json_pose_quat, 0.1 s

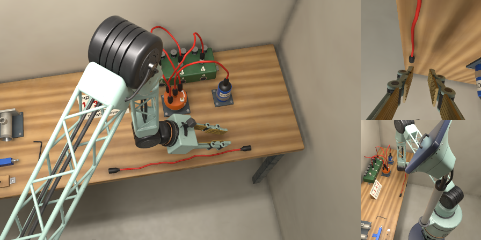R 821 58 95, 70 -39 -59, 46 89 -3, 38. Base. Camera 405 -205 1438, 24 29 -93, 77 -64 0
{"arm": {"position": [0.821, 0.058, 0.095], "rotation": [0.434, 0.205, 0.869, -0.122], "gripper": 0.038}, "base": [0.000, 0.000, 0.000]}

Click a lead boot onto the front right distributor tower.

{"arm": {"position": [0.848, 0.020, 0.079], "rotation": [0.452, 0.218, 0.856, -0.124]}}
